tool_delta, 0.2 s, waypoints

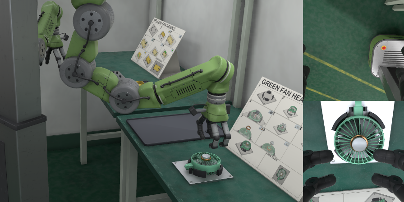R 229 637 1329, 0 100 0, -33 0 94, 47, tips 19 -32 131, 18 32 131, -18 32 131, -18 -32 131. L -430 589 1996, 0 100 0, 76 0 -64, 126, tips 18 74 147, 18 -74 147, -18 -74 147, -18 74 147. Base. Camera 745, 2 35 94, 100 -5 0

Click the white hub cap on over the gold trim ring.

done
